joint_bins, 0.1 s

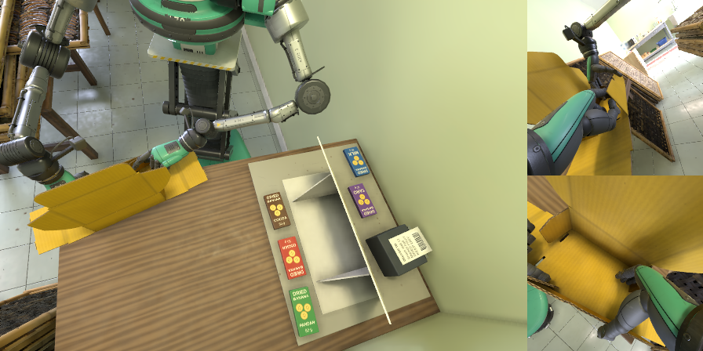R joints 37 34 -32 84 54 -83 -9, 505 -208 878, -33 -9 -94, 77 55 -32, 96, tips 14 -10 122, 21 105 124, 3 105 126, -12 107 122, -30 104 103. L joints 51 40 -96 109 -27 -25 83, 388 -68 851, 30 -40 -87, -53 68 -50, 0, tips 32 -77 94, 28 -111 120, 5 -40 64, -10 -38 59, -22 -37 54. Torso joints 330. Base. Camera 711 230 1606, -42 7 -91, -9 99 12

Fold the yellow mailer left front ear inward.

128 128 128 128 128 128 128 255 128 128 128 128 128 128 128 128 128 128 128 128 128 128 128 131 133 128 136 134 122 126 0 128 128 128 128 128 128 128 128 128 128 128 128 128 128 128 128 128 128 128
